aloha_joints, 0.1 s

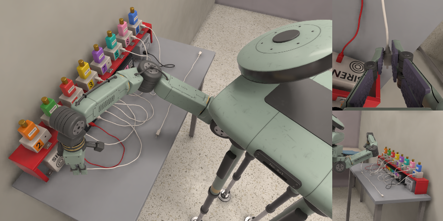R joints -24 113 -75 80 106 -99 55, 427 537 133, 2 17 -99, -82 57 8, 13. Torso joints 601. Base. Camera -11 538 894, 45 -40 -80, -67 -74 0
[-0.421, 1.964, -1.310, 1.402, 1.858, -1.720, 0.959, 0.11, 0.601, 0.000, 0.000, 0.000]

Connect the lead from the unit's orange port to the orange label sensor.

[-0.394, 1.999, -1.325, 1.347, 1.875, -1.721, 1.041, 0.00, 0.601, 0.000, 0.000, 0.000]
